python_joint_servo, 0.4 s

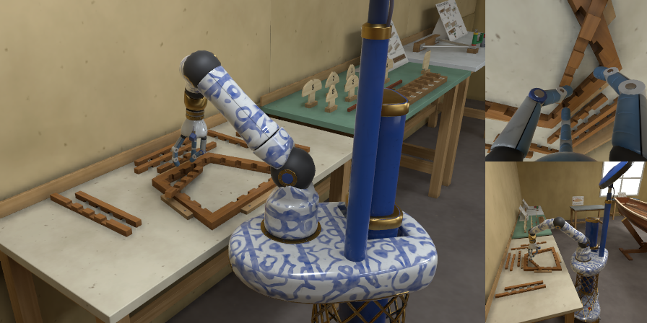R joints 28 44 -54 96 46 62 -61, 287 -441 90, 10 0 -99, 79 -60 8, 60, tips 0 3 141, 48 28 147, -48 28 147. Torso joints 541. Base. Camera 362 1112 791, -14 -90 -42, -99 16 -1
arm.servo_j([0.492, 0.759, -0.946, 1.680, 0.803, 1.084, -1.062])
arm.gripper.move(0.060)
arm.move_thumb(0.000, 0.003, 0.141)
arm.move_index(0.048, 0.028, 0.147)
arm.move_middle(-0.048, 0.028, 0.147)
torso.move(0.541)
base.move(0.000, 0.000, 0.000)

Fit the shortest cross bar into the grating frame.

arm.servo_j([0.494, 0.736, -0.875, 1.718, 0.789, 1.088, -1.199])
arm.gripper.move(0.061)
arm.move_thumb(0.000, 0.003, 0.142)
arm.move_index(0.049, 0.028, 0.147)
arm.move_middle(-0.049, 0.028, 0.147)
